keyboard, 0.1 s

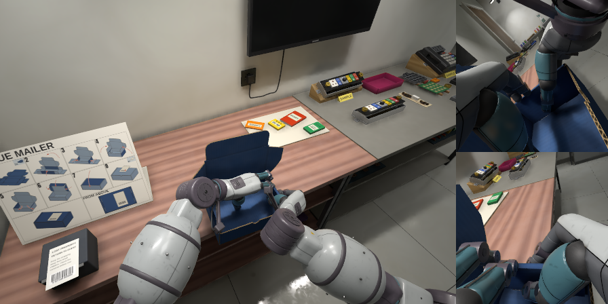R 146 664 461, -33 66 67, 93 11 34, 6, tips 19 37 153, 30 62 155, 6 64 155. L 63 639 446, 26 90 34, -83 39 -39, 118, tips 21 8 153, 29 -131 153, 5 -131 153. Base. Camera 697, -3 69 72, 100 4 0

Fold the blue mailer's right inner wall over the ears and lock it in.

R> x6 L> f2 x16 index 0 1 1 middle 0 1 0
